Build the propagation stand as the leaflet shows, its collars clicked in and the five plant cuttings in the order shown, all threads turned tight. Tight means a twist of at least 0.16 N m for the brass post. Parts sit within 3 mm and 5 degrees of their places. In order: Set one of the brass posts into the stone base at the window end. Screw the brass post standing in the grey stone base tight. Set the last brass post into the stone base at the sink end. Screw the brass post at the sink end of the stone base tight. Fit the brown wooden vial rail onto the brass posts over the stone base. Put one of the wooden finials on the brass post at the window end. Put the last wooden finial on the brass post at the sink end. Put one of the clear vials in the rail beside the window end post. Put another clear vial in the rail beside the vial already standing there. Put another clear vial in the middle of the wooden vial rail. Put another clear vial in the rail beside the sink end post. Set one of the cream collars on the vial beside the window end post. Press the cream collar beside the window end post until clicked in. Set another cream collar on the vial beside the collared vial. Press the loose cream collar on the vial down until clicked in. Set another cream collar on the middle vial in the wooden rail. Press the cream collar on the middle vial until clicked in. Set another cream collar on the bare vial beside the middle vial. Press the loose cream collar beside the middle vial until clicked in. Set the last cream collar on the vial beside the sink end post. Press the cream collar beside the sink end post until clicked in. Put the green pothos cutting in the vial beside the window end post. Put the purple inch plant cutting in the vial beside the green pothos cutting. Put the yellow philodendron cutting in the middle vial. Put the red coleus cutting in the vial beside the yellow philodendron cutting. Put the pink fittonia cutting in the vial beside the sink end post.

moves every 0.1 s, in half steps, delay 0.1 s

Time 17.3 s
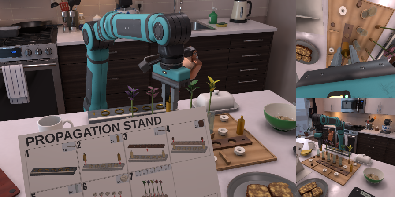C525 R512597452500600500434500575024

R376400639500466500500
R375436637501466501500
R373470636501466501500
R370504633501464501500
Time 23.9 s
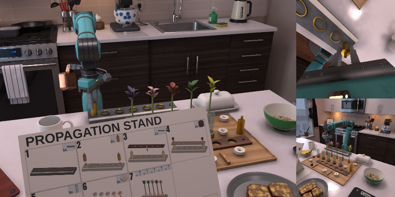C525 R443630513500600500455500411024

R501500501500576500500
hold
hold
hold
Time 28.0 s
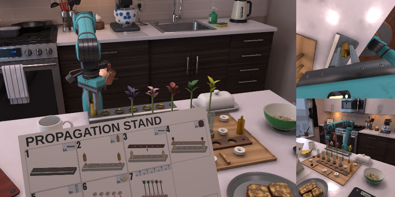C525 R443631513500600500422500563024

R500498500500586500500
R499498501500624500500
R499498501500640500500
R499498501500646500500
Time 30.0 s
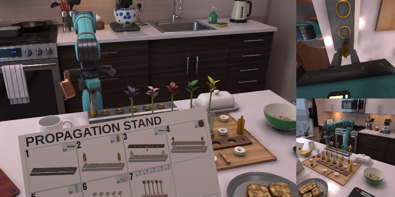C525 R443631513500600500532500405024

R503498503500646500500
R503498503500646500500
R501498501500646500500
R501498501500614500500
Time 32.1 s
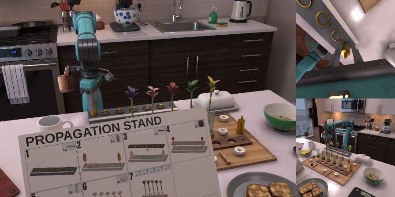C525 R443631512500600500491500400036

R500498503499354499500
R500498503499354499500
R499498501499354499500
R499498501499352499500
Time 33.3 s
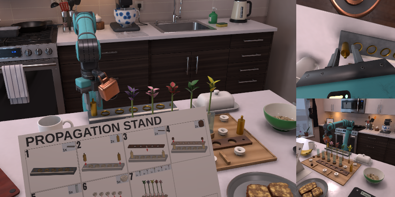C525 R443631513500600500571500571036

R501498501500352500500
R500498503500352500500
R499498501500354500500
R499498501500354500500
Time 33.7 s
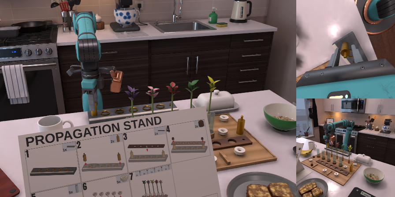C525 R443631513500600500497500600036

R500498500501360501492
R500498500501398501500
R501498501501442501492
hold
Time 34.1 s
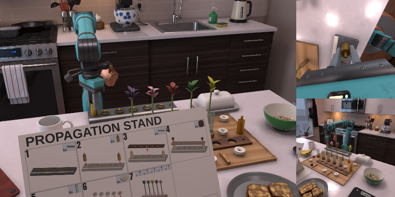C525 R443631513500600500429500570028

R500498503500494500492
hold
R500498503500508500500
R500498503500546500500
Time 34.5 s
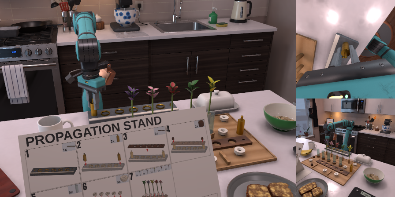C525 R443631513500600500422500563024

R500500503500590500500
R500500503500626500500
R500500503500642500500
R500500503500646500500
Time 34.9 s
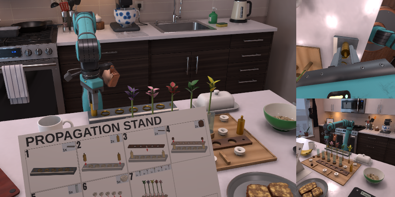C525 R443631513500600500451500587024

R500500503500646500500
R500500503500646500500
R500500503500646500500
R500500503500648500500
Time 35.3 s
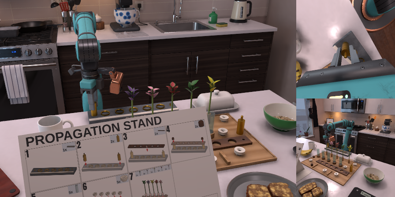C525 R443631512500600500529500596024

R500500503500648500500
R500500503500648500500
R500500503500646500500
R500500503500646500500
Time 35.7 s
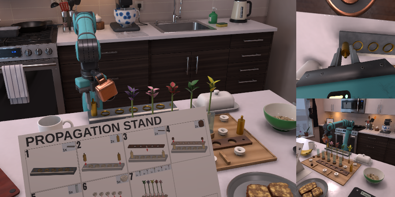C525 R443631512500600500590500545024

R500500503500646500500
R500500503500648500500
R502500504500648500500
R502500504500648500500
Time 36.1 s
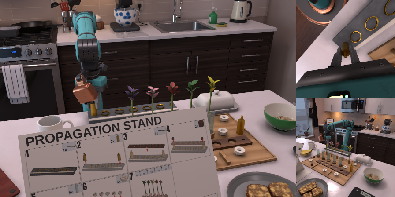C525 R443631512500600500594500466024

R502500504500646500500
R502500504500646500500
R502500504500646500500
R500500503500648500500
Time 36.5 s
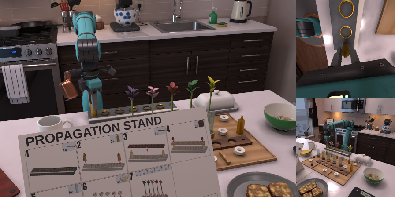C525 R443631512500600500540500408024

R500500503500648500500
R500500503500648500500
R500500503500644500500
R500500503500610500500
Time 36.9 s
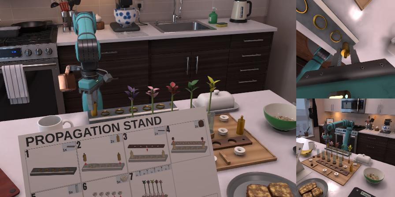C525 R443631513500600500460500408024

R500500503500566500500
hold
hold
hold
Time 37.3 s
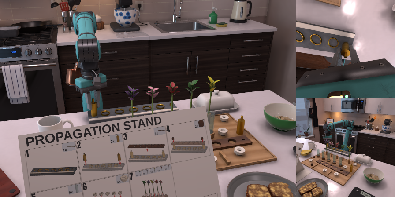C525 R443631513500600500422500438024

hold
R500500503500500500512
hold
hold
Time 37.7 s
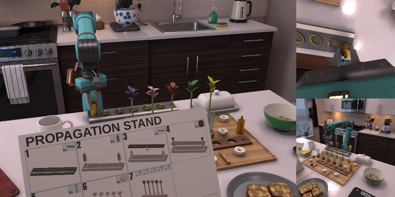C525 R443631513500600500421500438035

hold
R501498501500482500500
R501498501500440500500
R501498501500396500500
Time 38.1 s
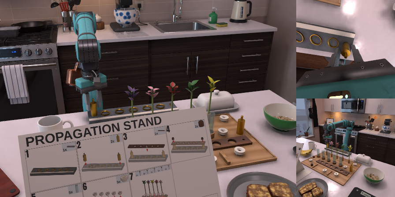C525 R443631513500600500424500435036

R499498501500366500500
R499498501500354500500
R499498501500352500500
R500498503500352500500
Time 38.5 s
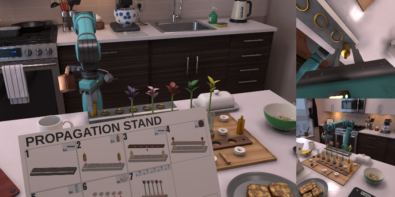C525 R443631513500600500484500401036

R500498503499352499500
R500498503499352499500
R500498503499350499500
R499498501500350500500
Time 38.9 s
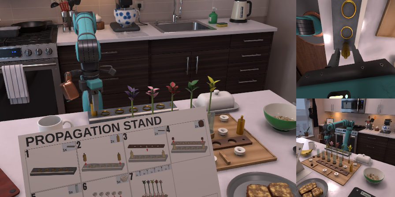C525 R443631513500600500561500421036

R499498501500350500500
R499498501499352499500
R500498503499352499500
R500498503499352499500
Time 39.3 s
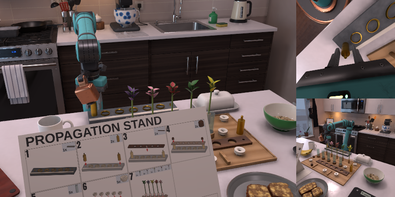C525 R443631513500600500600500492036

R500498503500352500500
R499498501500350500500
R499498501500350500500
R499498501500350500500
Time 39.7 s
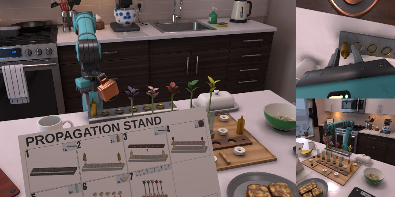C525 R443631513500600500574500568036

R500498503500352500500
R501498501500352500500
R501498501501352499500
R500498500501352499500
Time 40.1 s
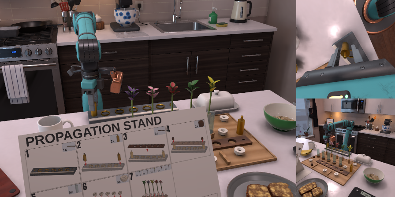C525 R443631513500600500500500600036

R499498501500364500492
R499498501500406500500
hold
R500498503500482500492
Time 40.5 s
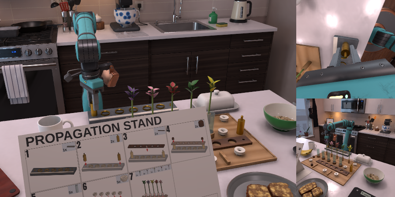C525 R443631513500600500437500577028

hold
R500498503500500500492
hold
hold
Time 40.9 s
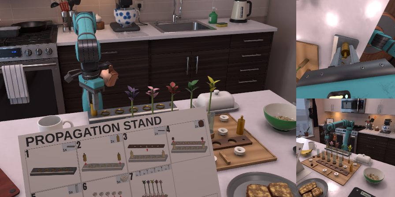C525 R443631513500600500434500575024

R500498503500514500500
R500498503500554500500
R500498503500598500500
R500498503500630500500
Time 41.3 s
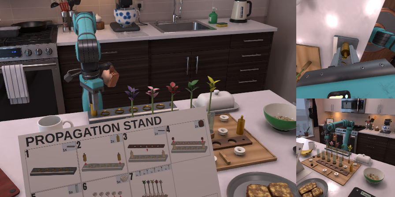C525 R443631513500600500445500584024

R500498503500644500500
R500498503500648500500
R500498503500650500500
R500498503500650500500
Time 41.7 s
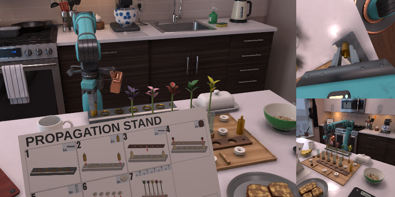C525 R443631512500600500520500598024

R500498503500650500500
R500498503500648500500
R500498503500648500500
R500498503500648500500
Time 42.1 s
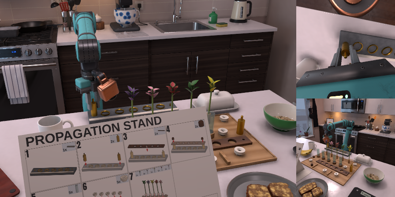C525 R443631512500600500586500552024

R500498503500650500500
R500498503500650500500
R502498504500650500500
R502498504500650500500
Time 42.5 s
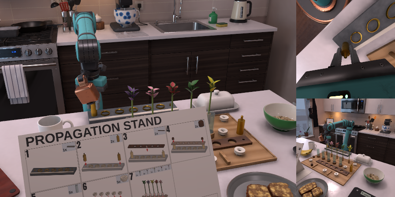C525 R443631512500600500596500472024

R502498504500650500500
R502498504500648500500
R502498504500648500500
R502498504500648500500
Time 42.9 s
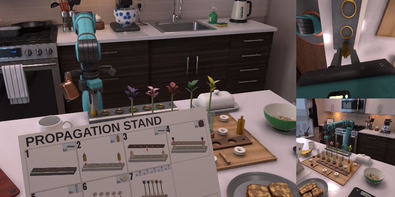C525 R443632512500600500545500411024

R502498504500650500500
R500498503500650500500
R500498503500652500500
R499500501500640500500
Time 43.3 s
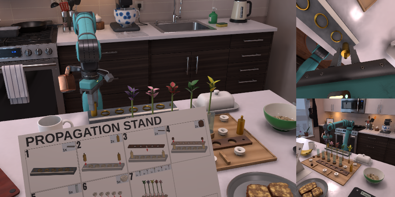C525 R443631513500600500466500406025

R499500501500602500500
hold
hold
hold
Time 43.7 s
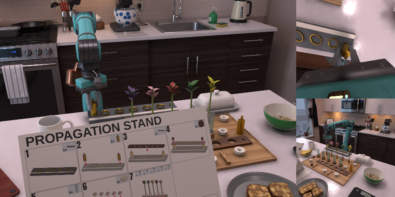C525 R443632513500600500423500437025

hold
R499498501500502500512
hold
hold
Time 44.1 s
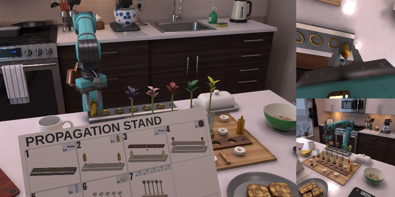C525 R443632513500600500422500437037

R500492503
R501482501
R501454501
R501420501500500500504
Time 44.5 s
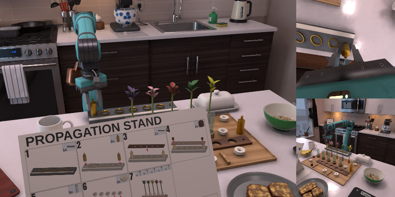C525 R443630513500600500422500438037

R514388500500492500500
R535370495500480500500
R573362487500460500500
R613362477500440500500
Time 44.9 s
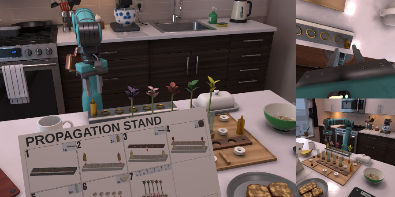C525 R446613512500600500425500434041

R645368470500422500500
R668374466501410499500
R677400465501404499500
R680432464501404499500
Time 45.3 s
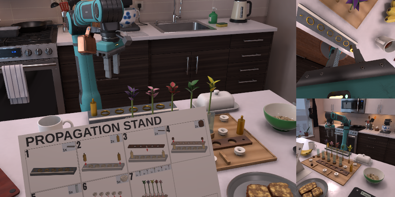C525 R468592507499600500458500409041

R682466466501402499500
R682490466500402497500
R682506466500402497500
R680512464500404497500
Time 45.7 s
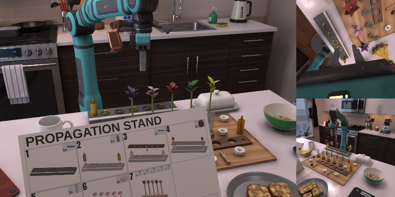C525 R497586501499600500510500401041

R680514464500404497500
R682514463501402499500
R680514464501402499500
R680514464501402499500
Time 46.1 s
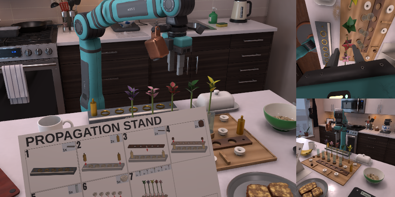C525 R525588494499600500559501419041

R680522464500404497500
R679532463500404497500
R677560465500404497500
R675594465500404497500
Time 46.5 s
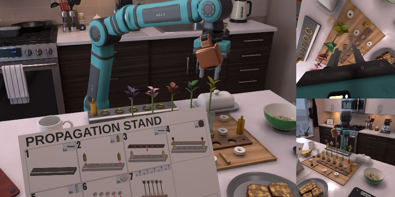C525 R554592488499600500592501461041

R656622469500414497500
R627636474500430497500
R587618484501452499500
R546586492
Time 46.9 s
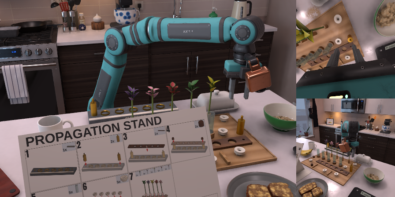C525 R578610483499600500600501505041

R520548497499488499500
R506522500
R501506501499498499500
hold
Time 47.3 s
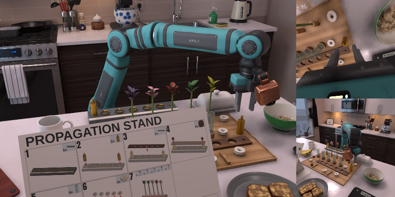C525 R582619482500600500599500513041

R499500501
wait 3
R496496502
hold
hold
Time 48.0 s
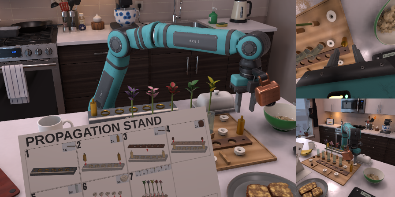C525 R582620482500600500599500513041

hold
hold
R494500503
R493508504
R493528504
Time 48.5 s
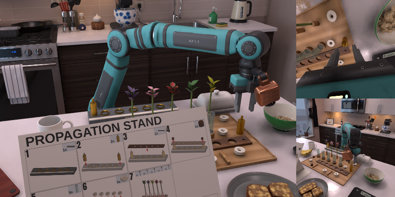C525 R582620482500600500599500513041

R493550504
R494566503
R496572502
R496556502
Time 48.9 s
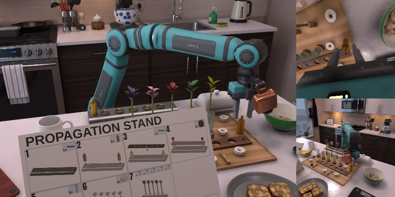C525 R581628482500600500599500513041

R497536503
R497516503
R497504503500500500492
hold
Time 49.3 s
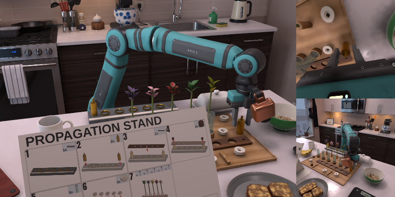C525 R581634482500600500599500513040

R499498501500500500492
hold
R497496500500500500492
hold
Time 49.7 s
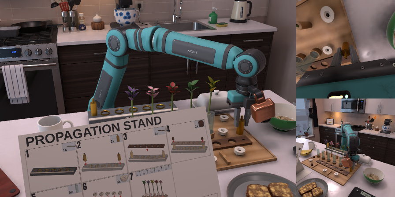C525 R581635482500600500599500513025

hold
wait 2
R497486503
R497470503
R497436503
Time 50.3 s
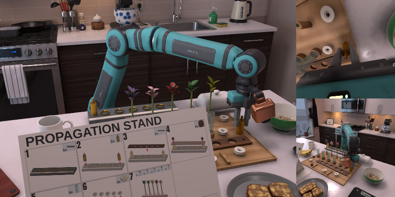C525 R581634482500600500599500513024

R496400504499498499500
R490370507499486499500
R479356516500468500500
R461352529500438500500
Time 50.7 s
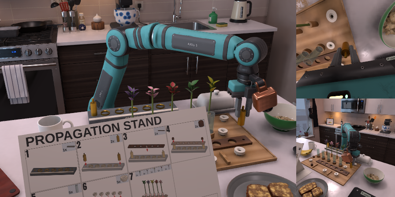C525 R581622483500600500599500515024

R444352544500410500500
R429352554501386499500
R422358561500374500500
R419376561501368501500
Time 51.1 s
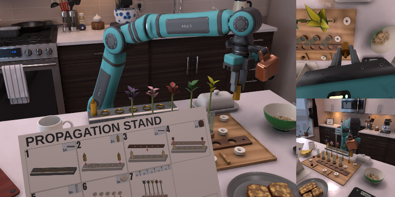C525 R574599488500600500584500554024

R420402564501366501500
R420438564501364501500
R420470564501364501500
R420492564500366500500
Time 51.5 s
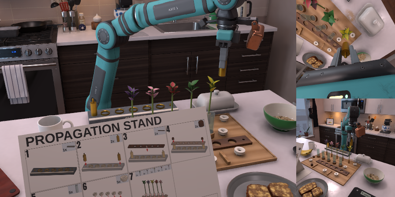C525 R561582498500600500526500597024

R420502564500366500500
R420504564500366500500
R421508566501364501500
R421516566501366501500
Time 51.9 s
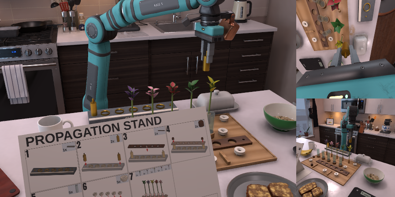C525 R549582508500600499453500588024

R422534567501366501500
R422568567501366501500
R422602567500366500500
R422630567500366500500
